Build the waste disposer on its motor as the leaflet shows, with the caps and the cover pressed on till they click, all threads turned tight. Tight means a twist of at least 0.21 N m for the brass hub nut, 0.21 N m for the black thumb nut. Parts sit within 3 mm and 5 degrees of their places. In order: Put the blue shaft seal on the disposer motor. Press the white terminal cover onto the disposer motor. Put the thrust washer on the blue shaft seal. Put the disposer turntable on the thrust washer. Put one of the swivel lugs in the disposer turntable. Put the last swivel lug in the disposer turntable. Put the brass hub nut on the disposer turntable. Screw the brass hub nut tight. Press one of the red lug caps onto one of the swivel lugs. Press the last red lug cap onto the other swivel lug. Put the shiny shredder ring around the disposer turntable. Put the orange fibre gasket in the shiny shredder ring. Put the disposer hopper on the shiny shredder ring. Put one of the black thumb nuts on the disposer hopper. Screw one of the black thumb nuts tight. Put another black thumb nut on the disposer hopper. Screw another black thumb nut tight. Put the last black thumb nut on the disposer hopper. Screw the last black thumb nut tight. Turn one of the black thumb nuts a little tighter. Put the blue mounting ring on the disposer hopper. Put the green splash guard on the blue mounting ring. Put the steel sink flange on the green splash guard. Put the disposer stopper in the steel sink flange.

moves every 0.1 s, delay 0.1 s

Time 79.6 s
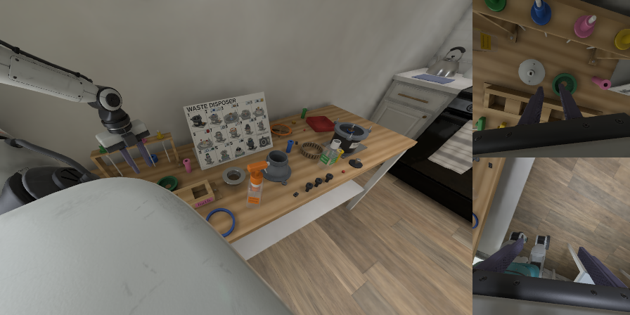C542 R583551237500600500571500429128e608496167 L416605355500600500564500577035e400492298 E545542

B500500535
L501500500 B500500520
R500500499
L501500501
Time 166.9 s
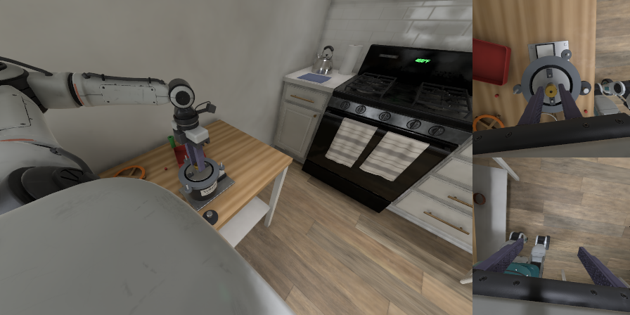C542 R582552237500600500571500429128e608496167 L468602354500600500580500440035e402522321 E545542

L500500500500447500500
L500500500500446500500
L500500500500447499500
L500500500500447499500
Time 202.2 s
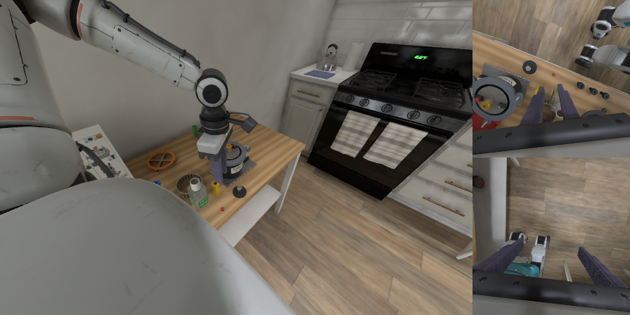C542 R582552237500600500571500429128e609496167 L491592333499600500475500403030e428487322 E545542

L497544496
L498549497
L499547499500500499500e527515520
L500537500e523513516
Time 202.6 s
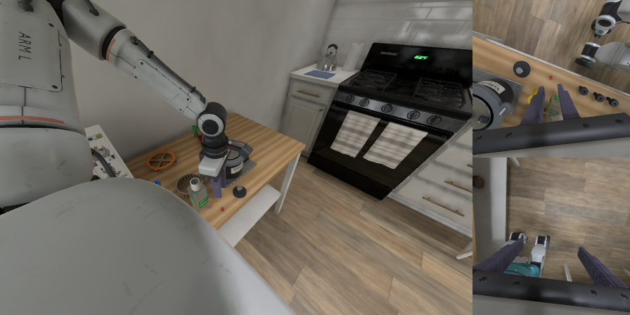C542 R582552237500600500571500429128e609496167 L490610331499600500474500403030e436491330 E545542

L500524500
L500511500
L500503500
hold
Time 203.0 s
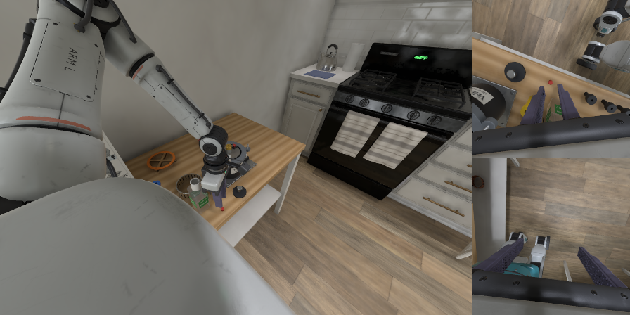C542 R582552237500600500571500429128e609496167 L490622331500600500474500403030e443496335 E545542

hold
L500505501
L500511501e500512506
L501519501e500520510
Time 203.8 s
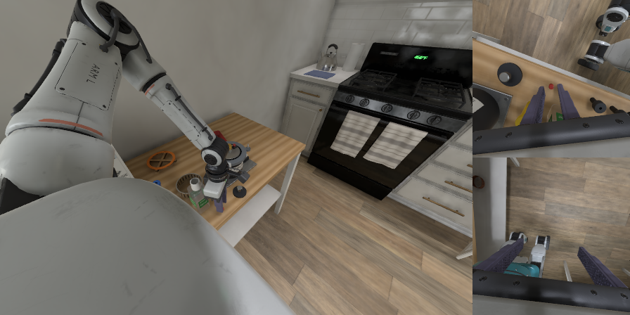C542 R582552237500600500571500429128e609496167 L490633331500600500474500403030e446505340 E545542

L500507500
L500503500
hold
hold
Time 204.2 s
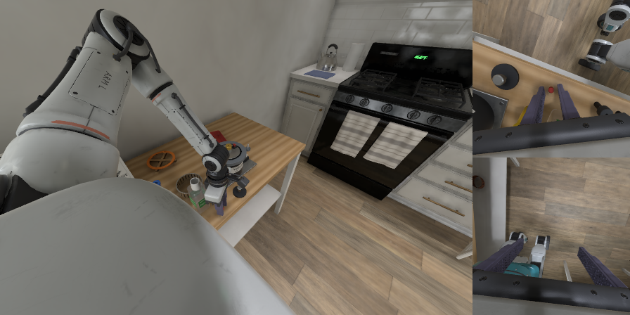C542 R582552237500600500571500429128e609496167 L490637331500600500474500404030e448508341 E545542

hold
L500500500500500500470
hold
hold
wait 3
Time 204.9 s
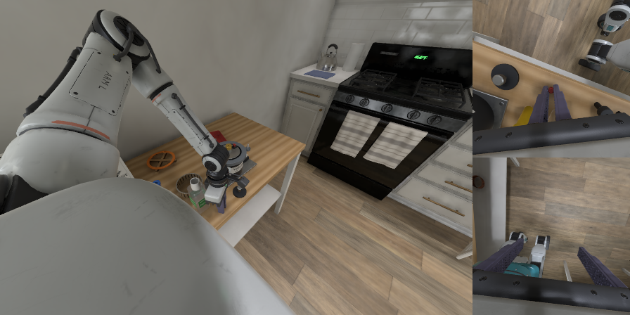C542 R582552237500600500571500429128e609496167 L490637331500600500474500403012e448508341 E545542

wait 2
L500497500
L500493500
L500484500
L500472500
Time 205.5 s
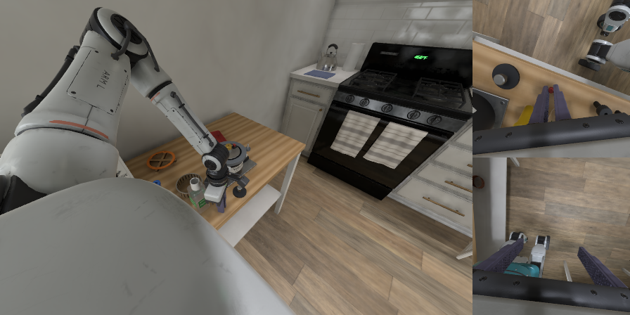C542 R582552237500600500571500429128e608496167 L490636331500600500474500403011e448507341 E545542

L500461500
L500454500
L500451500
L499451501
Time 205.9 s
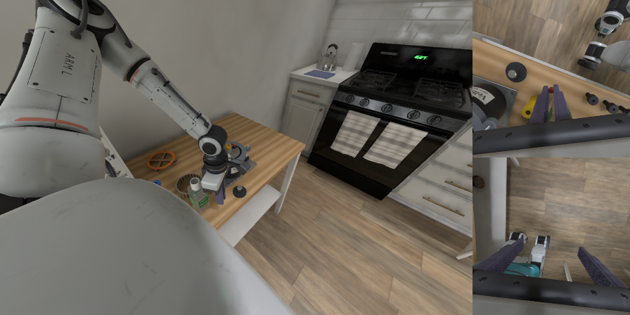C542 R582552237500600500571500429128e609496167 L490619331501600501474501403011e438498334 E545542

L500456508500495501500
L500465520500487501500e488489487
L500475533499479501500e496493494
L500483544500472500500e502497499
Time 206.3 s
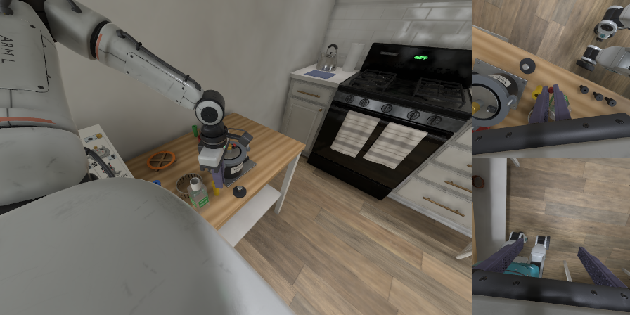C542 R582552237500600500571500429128e609496167 L490600335500600501483501401011e428491326 E545542

L500487549500469500500e507499502
L499488550501469500500e512499505
L500488550501468500500e515499506
L500488550501468500500
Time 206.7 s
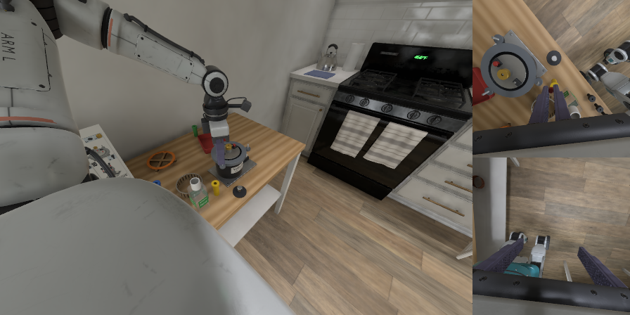C542 R582552237500600500571500429128e609496167 L490594356500600499528499404011e430491327 E545542

L500493545501472500500
L500503536501478500500
L500514524501485500500
L500523511501493500500
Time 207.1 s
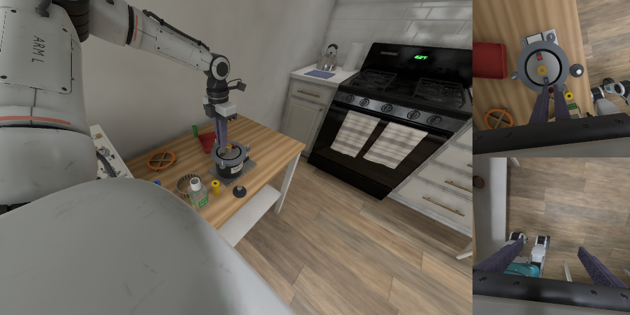C542 R582552237500600500571500429128e609496167 L490591375500600500565500424011e438492331 E545542

L500522503501498500500
L500515500
L500507500500500500500
L499503500
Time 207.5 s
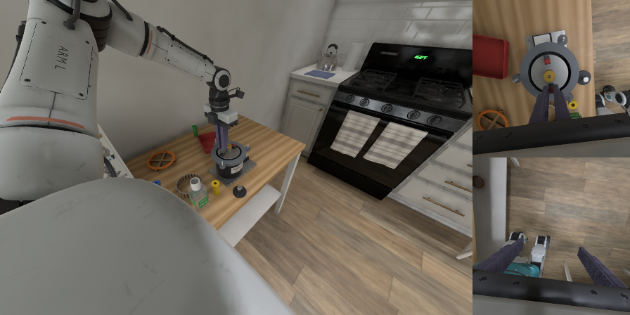C542 R582552237500600500571500429128e609496167 L490599378500600501570500429011e441496334 E545542

hold
hold
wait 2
L500501499
L500502499
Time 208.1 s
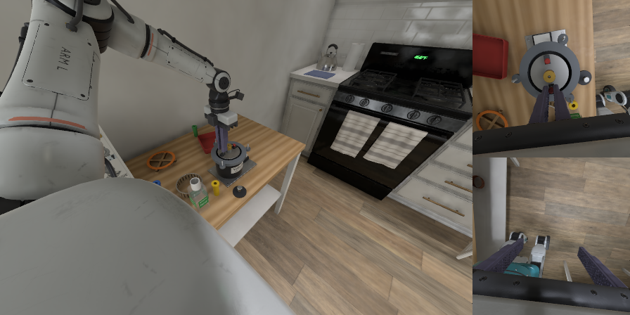C542 R582552237500600500571500429128e609496167 L490600378500600500570500429011e441496334 E545542

L500502500
L500504500
L500505500
L500506499
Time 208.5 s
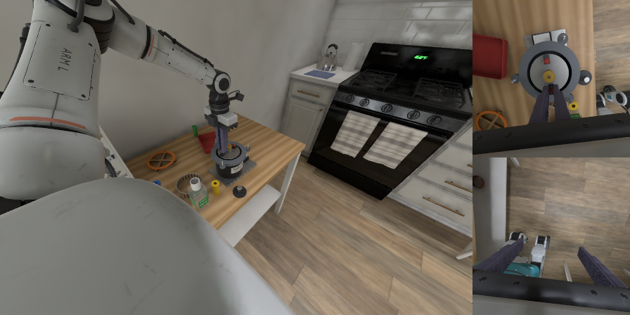C542 R582552237500600500571500429128e609496167 L490601378500600500570500429011e441497335 E545542

L500506499e503499501
L500505500
L500504500
hold
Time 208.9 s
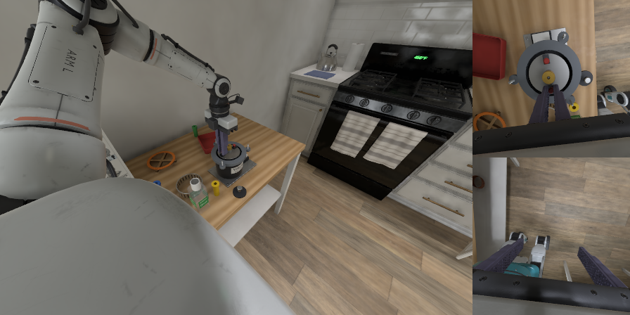C542 R582552237500600500571500429128e609497167 L490604378500600500570500429011e442497335 E545542

hold
L500502500500500500510
hold
hold
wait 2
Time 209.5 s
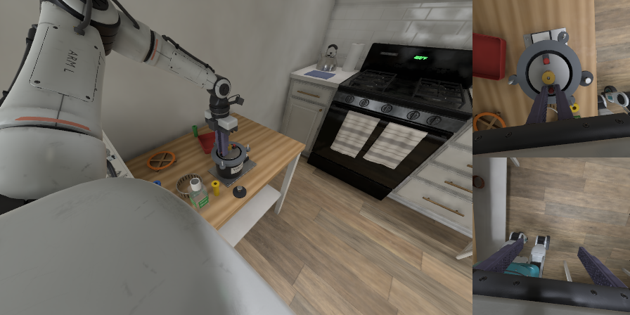C542 R582552237500600500571500429128e609497167 L490605378500600501570501429021e443497335 E545542

hold
L500498500
L500496500
L500494500
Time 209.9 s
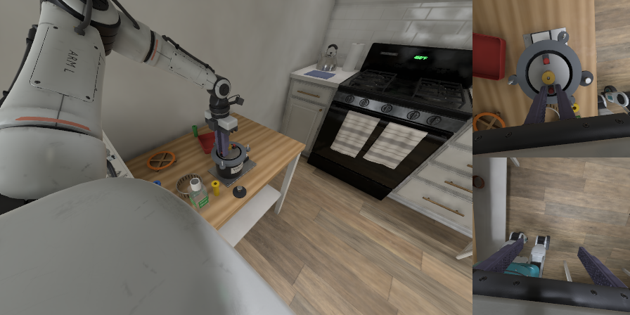C542 R582552237500600500571500429128e609497167 L490604378500600500570501429021e443497335 E545542

L500492500
L500492500
L500494500
L500496500
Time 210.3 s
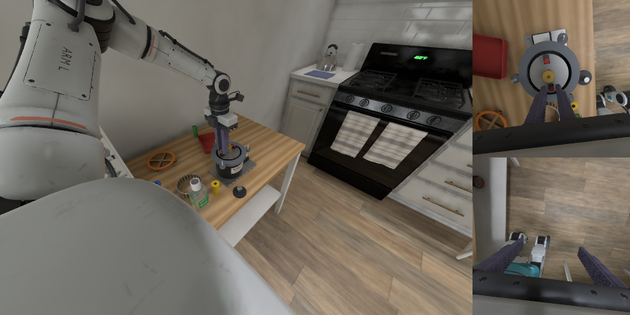C542 R582552237500600500571500429128e609497167 L490601378500600500570501429021e442496334 E545542

hold
hold
hold
L500500500500500500478
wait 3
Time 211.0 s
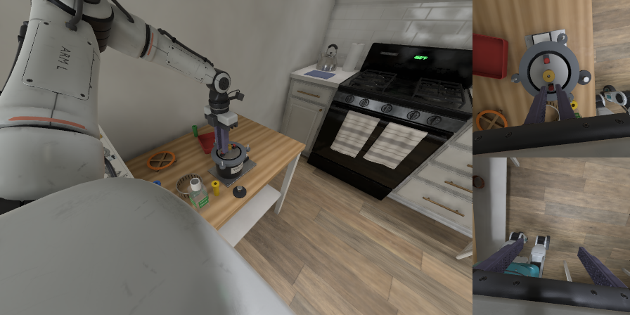C542 R582552237500600500571500429128e609497167 L490601378500600500570501429021e441496334 E545542

hold
hold
L500501500
L500502500
L500504500
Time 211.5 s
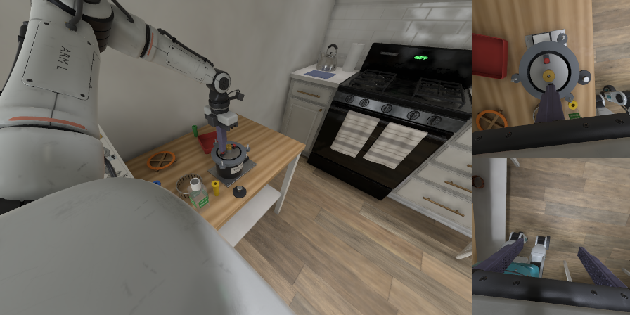C542 R582552237500600500571500429128e609497167 L490601378500600500570501429000e441496334 E545542

L500506500
L500507500
L500509500
L500512500
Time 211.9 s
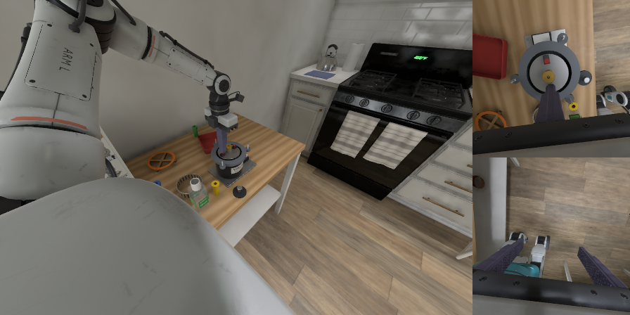C542 R582552237500600500571500429128e609497168 L490602378500600501570501429000e442497335 E545542

L500515500
L500516500
L500515500
L500511500
